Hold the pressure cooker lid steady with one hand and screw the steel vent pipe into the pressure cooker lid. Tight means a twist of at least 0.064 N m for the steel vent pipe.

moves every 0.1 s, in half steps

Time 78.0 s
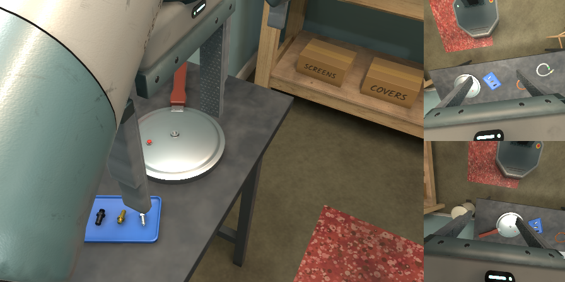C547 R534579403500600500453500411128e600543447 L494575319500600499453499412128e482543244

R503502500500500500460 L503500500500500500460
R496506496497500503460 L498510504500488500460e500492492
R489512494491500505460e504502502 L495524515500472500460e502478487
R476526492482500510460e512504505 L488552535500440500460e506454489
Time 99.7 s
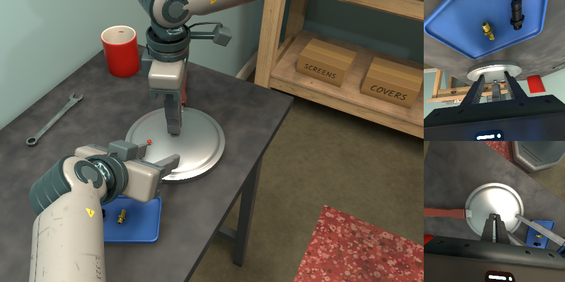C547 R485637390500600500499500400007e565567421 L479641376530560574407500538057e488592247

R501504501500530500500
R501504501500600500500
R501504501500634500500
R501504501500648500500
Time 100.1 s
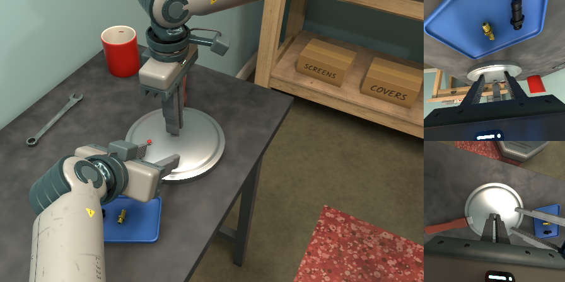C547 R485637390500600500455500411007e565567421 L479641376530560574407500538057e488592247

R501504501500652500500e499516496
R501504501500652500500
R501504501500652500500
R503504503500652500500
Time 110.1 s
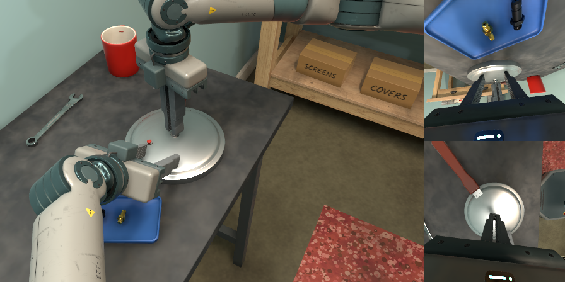C547 R485638390500600500570500429007e565583417 L479641376530560574407500538057e488592247

hold
hold
hold
hold
hold
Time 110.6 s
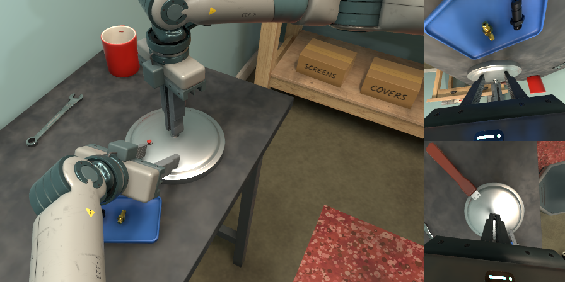C547 R485638390500600500565500424007e565583417 L479641376530560574407500538057e488592247

R501504501499468499510
R501504501499434499508
R501502501500398500500
R501500501499376501500
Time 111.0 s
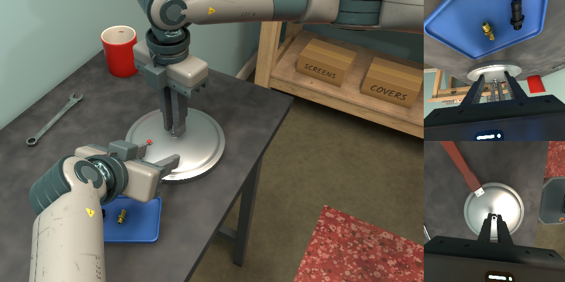C547 R485638390501600500583500444015e565582417 L479641376530560574407500538057e488592247

R500500500499362501500
R501502501500358500500
R501502501500356500500
R500502503500356500500
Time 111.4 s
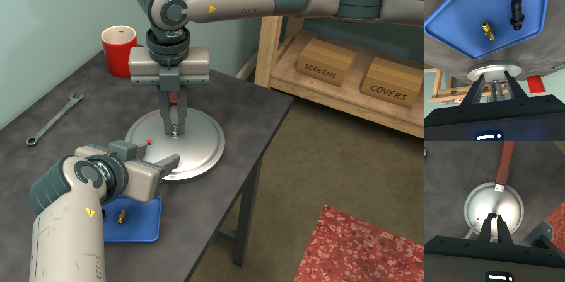C547 R485638390500600500599500515015e565579418 L479641376530560574407500538057e488592247

R500502503499354501500
R501502501499354501500
R501502501499354501500
R501502501500354500500
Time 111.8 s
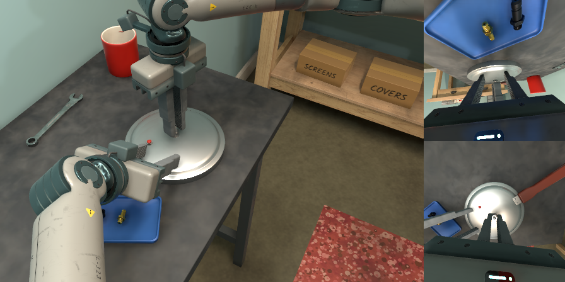C547 R485638390500600500560500580015e565576419 L479641376530560574407500538057e488592247

R501502501500354500500
R501502501500354500500
R501502501500354500500
R501502501500356500500
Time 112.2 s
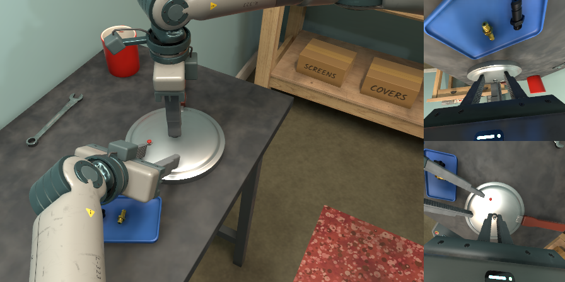C547 R485638390500600501486499599015e565573420 L479641376530560574407500538057e488592247

R501502501497356500500
R501502501499354499500
R501502501499354499500
R501502501500354500500
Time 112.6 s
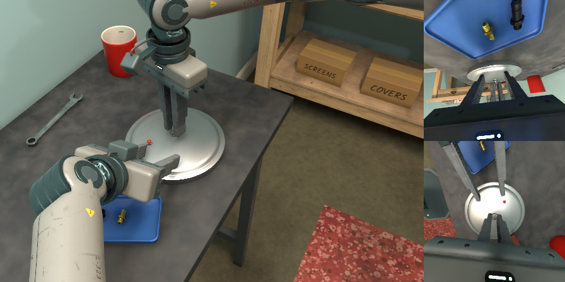C547 R485638390500600500420500560015e565571420 L479641376530560574407500538057e488592247

R501502501499354501500
R501502501499354501500
R501502501499354501500
R501504501500356500500
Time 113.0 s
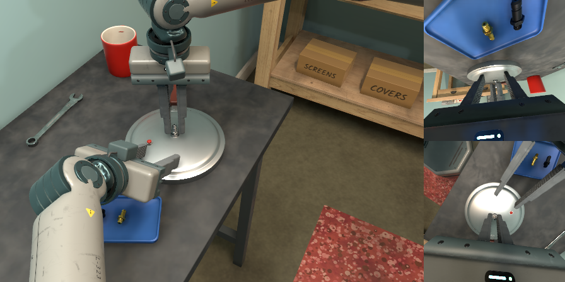C547 R485638390500600500401500486015e565569421 L479641376530560574407500538057e488592247

R501504501500356500500
R500502503500356500500
R501502501500354500500
R501502501500354500500
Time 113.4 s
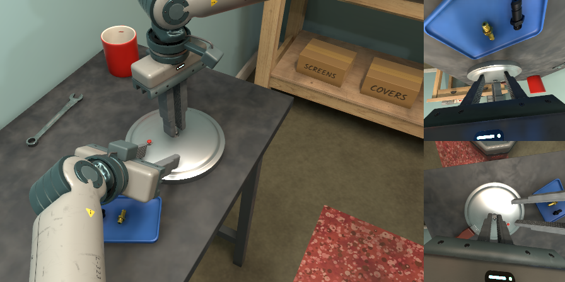C547 R485638390500600500439500421015e565568421 L479641376530560574407500538057e488592247

R501502501500354500500
R501502501500368500485
R501502501500444500500
R501502501500530500500
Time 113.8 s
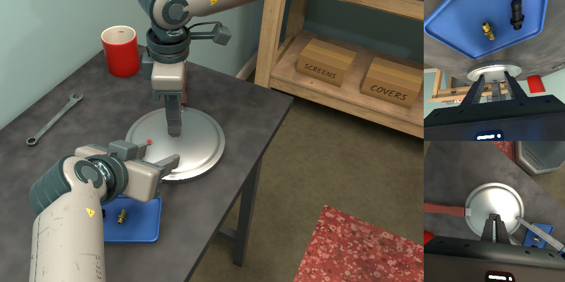C547 R485638390500600500503500400007e565567421 L479641376530560574407500538057e488592247

R501502501500600500500
R501502501500634500500
R501502501500648500500
R501502501500652500500e499514496
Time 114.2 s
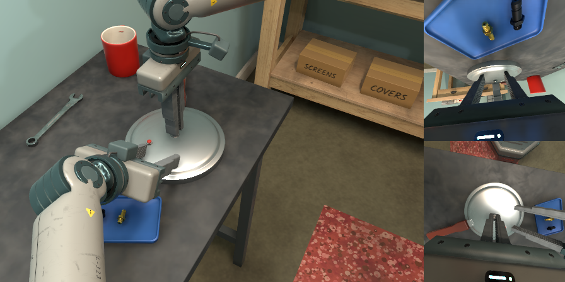C547 R485638390500600500446500416007e565568421 L479641376530560574407500538057e488592247

R501502501500652500500
R501502501500652500500
R501502501500652500500
R503502503500654500500
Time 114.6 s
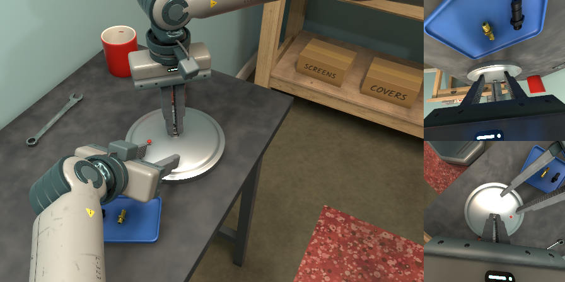C547 R485638390500600500402500482007e565570420 L479641376530560574407500538057e488592247

R503502503500654500500
R503504503500654500500
R503504503500654500500
R503504503500652500500
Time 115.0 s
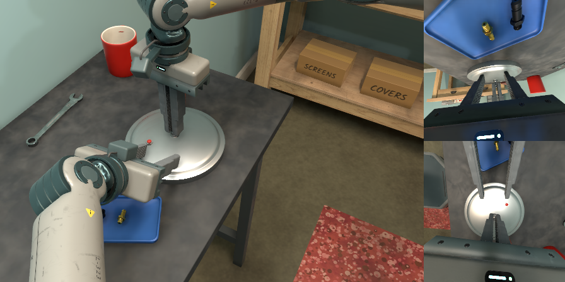C547 R485638390500600500420500560007e565571420 L479641376530560574407500538057e488592247

R504504502500652500500
R504504502500652500500
R504504502500654500500
R504504502499654499500e498522491
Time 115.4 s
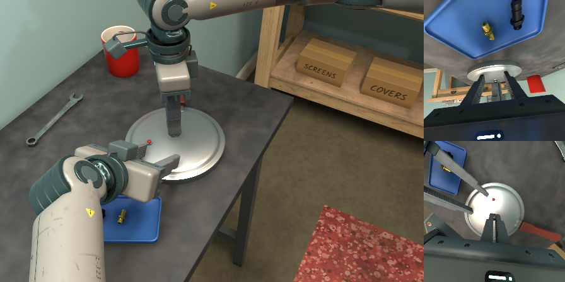C547 R485638390500600500489500599007e565573420 L479641376530560574407500538057e488592247

R504504502499654499500
R504504502499652499500
R504504502500652500500
R503504500500652500500
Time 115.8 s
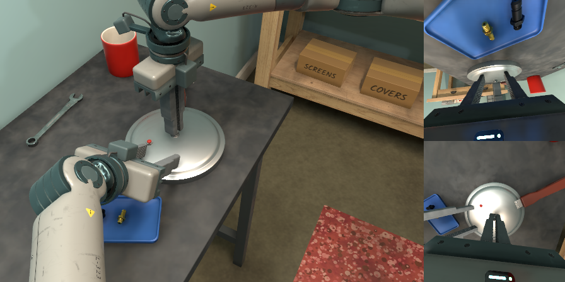C547 R485638390500600500565500576007e565577419 L479641376530560574407500538057e488592247

R503504500499654499500
R503504500499654499500
R503504500499654499500
R503504500499652499500
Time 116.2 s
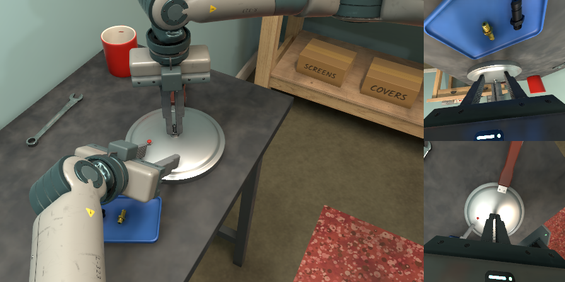C547 R485638390500600500600500503007e565579418 L479641376530560574407500538057e488592247

R503504500499652499500 L504522502
R503504500500646500500
R503504500500608500500
hold
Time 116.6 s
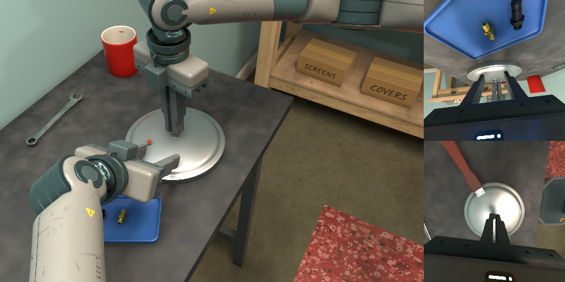C547 R485638390500600500574500433007e565582417 L479641376530560574407500538057e488592247

hold
hold
hold
hold
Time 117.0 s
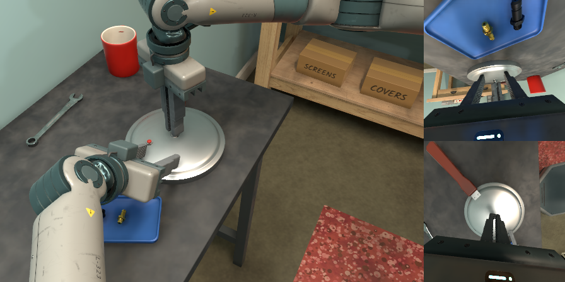C547 R485638390500600500566500425007e565583417 L479641376530560574407500538057e488592247

R503504500499470499510
R503504500499436499508
R503504500500400500500
R501502501500376500500
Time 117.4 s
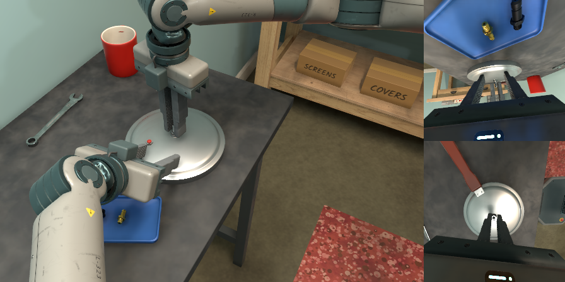C547 R485639390500600500583500444015e565582417 L479641376530560574407500538057e488592247

R500502503499364501500 L503522500
R500502503500358500500
R500502503499356501500
R501500501500354500500
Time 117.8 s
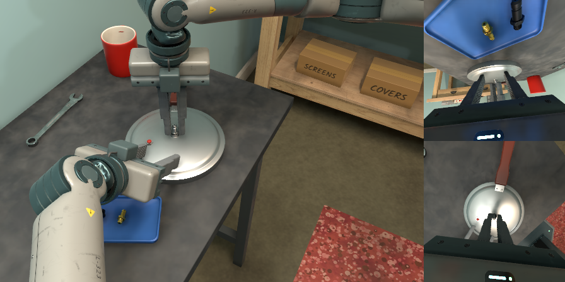C547 R485639390500600500600500505015e565579418 L479641376530560574407500538057e488592247

R501500501500354500500
R501502501500354500500
R501502501499354501500
R501502501499354501500
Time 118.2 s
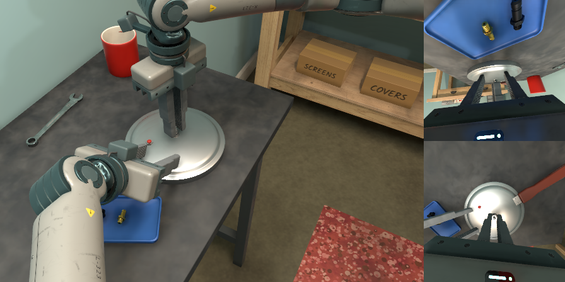C547 R485639390500600501560499580015e565576419 L479641376530560574407500538057e488592247

R501502501499354501500
R501502501500356500500
R501502501500356500500
R501502501500356500500
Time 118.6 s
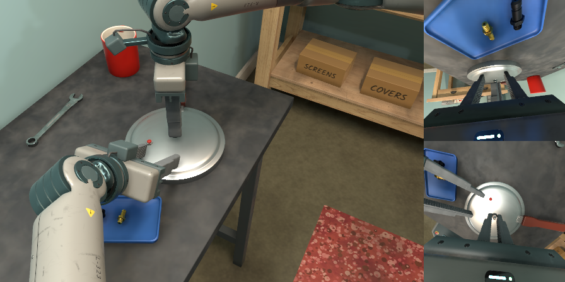C547 R485639390500600500486500599015e565573420 L479641376530560574407500538057e488592247

R499502501500354500500
R501502501500354500500
R501502501499354499500
R501502501499354499500
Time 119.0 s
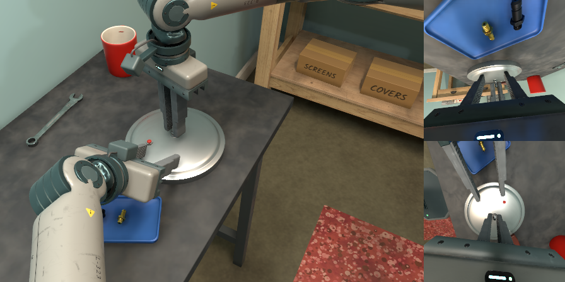C547 R485639390500600500426500568015e565571420 L479641376530560574407500538057e488592247

R501502501500354500500
R500502500499354501500
R501502501500354500500
R501504501500354500500
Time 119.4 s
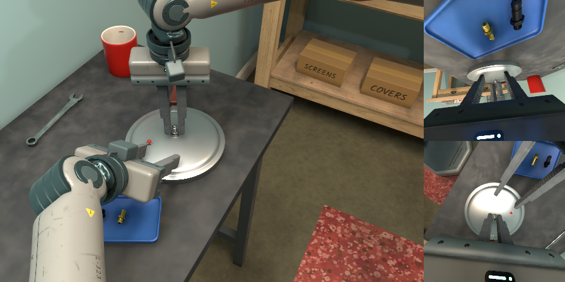C547 R485639390500600500401500486015e565569420 L479641376530560574407500538057e488592247

R501502501500356500500
R501502501500356500500
R501502501500354500500
R501502501500354500500
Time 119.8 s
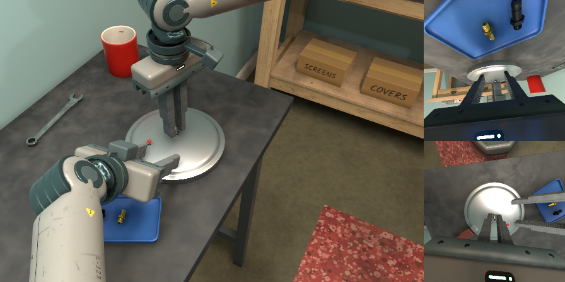C547 R485639390500600500439500420015e565568421 L479641376530560574407500538057e488592247

R501502501500354500500
R501502501500370500485
R501502501500444500500
R501504501500530500500
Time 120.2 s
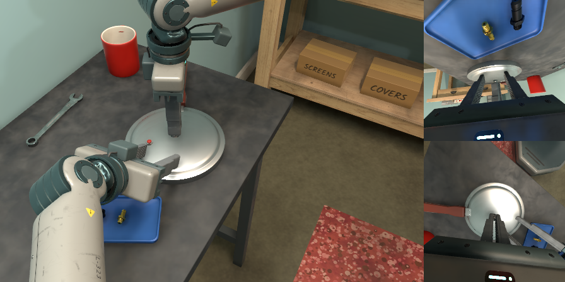C547 R485638390500600500503500400007e565567421 L479641376530560574407500538057e488592247

R501504501500600500500
R501504501500634500500
R501504501500648500500e499514496
R501504501500652500500
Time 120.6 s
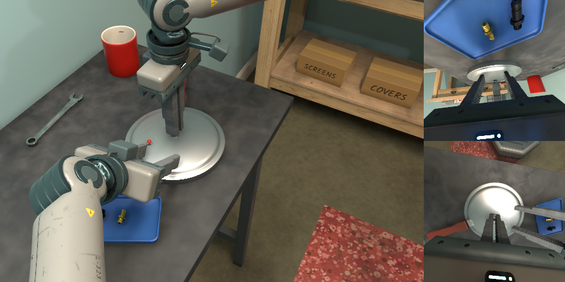C547 R485639390500600500446500416007e565568421 L479641376530560574407500538057e488592247

R501504501500652500500
R501504501500652500500
R501504501500652500500
R503504503500654500500
